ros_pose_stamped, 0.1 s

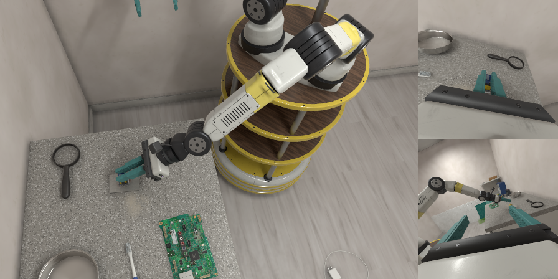R 358 -418 241, 72 70 -7, 68 -72 -13, 110. L 837 -188 78, 62 -59 -51, -69 -72 0, 14. Camera 1054 195 953, -45 -24 -86, -55 83 6
right_pose: {position: {x: 0.3583, y: -0.4175, z: 0.2408}, orientation: {x: -0.694, y: -0.231, z: -0.614, w: 0.297}}
right_gripper: {position: 0.1100}
left_pose: {position: {x: 0.8370, y: -0.1878, z: 0.0782}, orientation: {x: 0.807, y: -0.325, z: 0.458, w: 0.182}}
left_gripper: {position: 0.0145}

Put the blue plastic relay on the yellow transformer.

right_pose: {position: {x: 0.3581, y: -0.4176, z: 0.2408}, orientation: {x: -0.694, y: -0.231, z: -0.614, w: 0.296}}
left_pose: {position: {x: 0.8335, y: -0.1941, z: 0.0736}, orientation: {x: 0.806, y: -0.330, z: 0.457, w: 0.184}}
left_gripper: {position: 0.0090}
